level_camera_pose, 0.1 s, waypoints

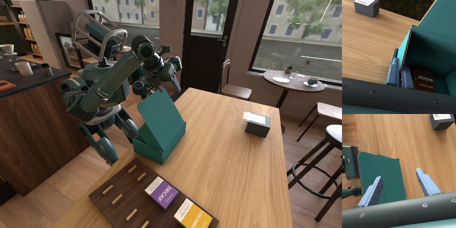R 3 288 598, 42 84 35, 86 -24 -45, 70. L 3 464 702, 81 42 -40, -42 -4 -91, 3. Base. Camera 593, 2 57 82, 100 -3 0
R501572400542584535586476455070 L501616425581542460458496409003 B500500500

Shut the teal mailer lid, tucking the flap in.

R497575401542583536586476455070 L501617425581544461458496409005
